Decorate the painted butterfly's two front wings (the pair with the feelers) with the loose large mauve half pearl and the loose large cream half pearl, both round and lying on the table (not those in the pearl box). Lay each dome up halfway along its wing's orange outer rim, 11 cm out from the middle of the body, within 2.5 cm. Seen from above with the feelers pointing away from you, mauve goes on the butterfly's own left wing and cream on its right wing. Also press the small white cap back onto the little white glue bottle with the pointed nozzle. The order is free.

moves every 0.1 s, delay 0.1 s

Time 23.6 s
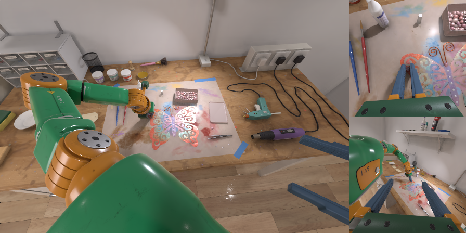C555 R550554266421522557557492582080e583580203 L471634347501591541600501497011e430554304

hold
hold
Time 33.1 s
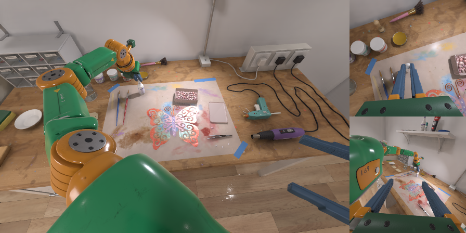C555 R550554267421522557557492582080e583580203 L457614383505590544599500488011e436555309

L499500500500500500500
hold
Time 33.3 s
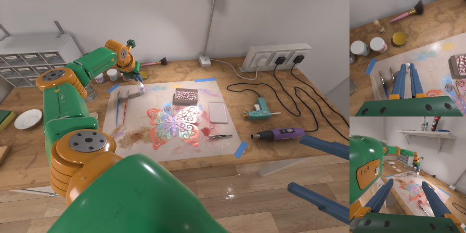C555 R550554267421522557557492582080e583580203 L457614383505590544599500488011e436555309

hold
hold
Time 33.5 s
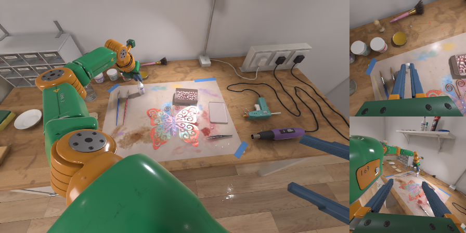C555 R550554266421522557557493582080e583580202 L457614383505590544599500488011e436555308

hold
hold
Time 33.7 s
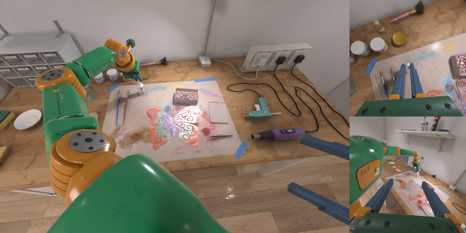C555 R550554266421522557557493582080e583580202 L457614383505590544599500488011e436555308

L501500499500500500521
hold
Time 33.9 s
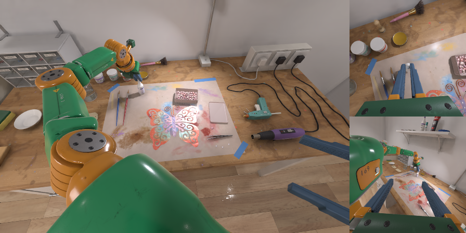C555 R550554266421522557557493582080e583580202 L457614383505590544599500488013e436555308

hold
hold
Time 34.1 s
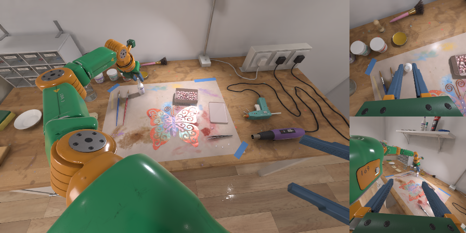C555 R550554266421522557557493582080e583580202 L457614383505590544599500488032e436555308

L500499498
hold
hold
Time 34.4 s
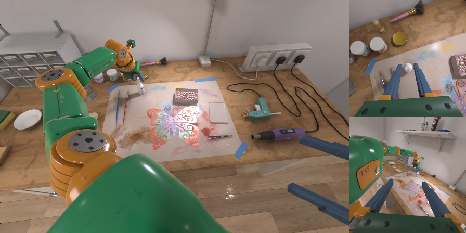C555 R550554266421522557557493582080e583580202 L457614383505590544599500488032e436555308

hold
L500491497
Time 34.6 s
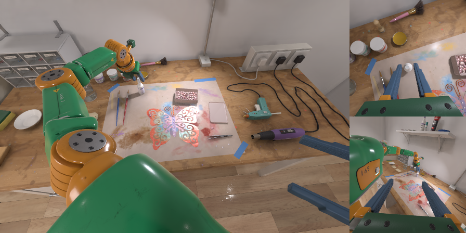C555 R550554266421522557557493582080e583580202 L457614383505590544599500488032e436555308

L499481495
L498471491
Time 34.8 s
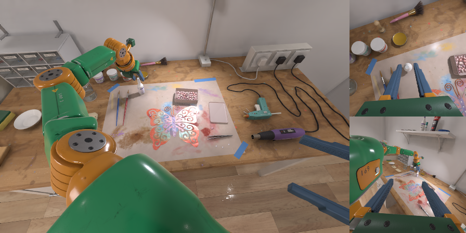C555 R550554266421522557557493582080e583580202 L457610382505590544599500488032e435554307

L498465488
L499465486
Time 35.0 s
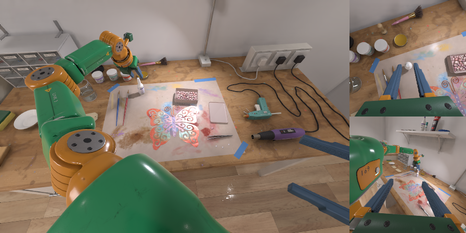C555 R550554266421522557557493582080e583580202 L457603380505590544599500488032e433551306

L499469486
L499476488499500500500
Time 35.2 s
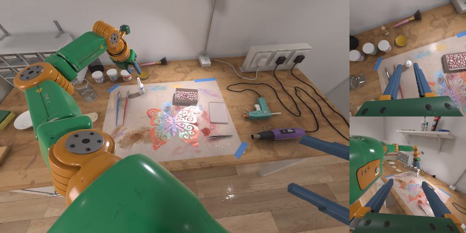C555 R550554266421522557557493582080e583580202 L457596377506589544599500487032e431549305

L499483490
L499491494
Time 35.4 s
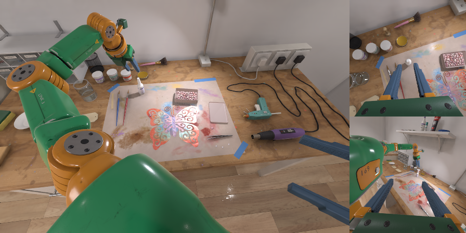C555 R550554266421522557557493582080e583580202 L456592376506590544599500487032e430548304

hold
hold
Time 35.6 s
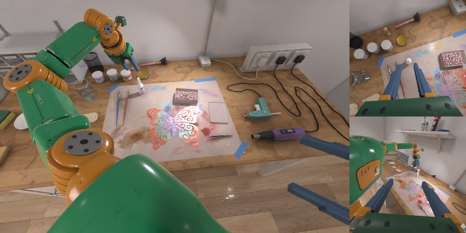C555 R550554266421522557557493582080e583580202 L456592375506590543599500487032e430548304

hold
hold
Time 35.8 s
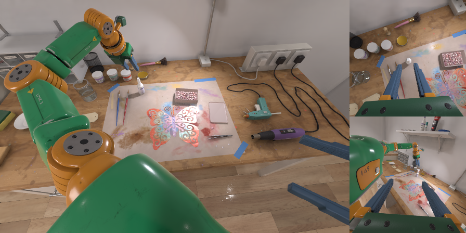C555 R550554266421522557557493582080e583580202 L456592375506590543599500487032e430548304

hold
hold
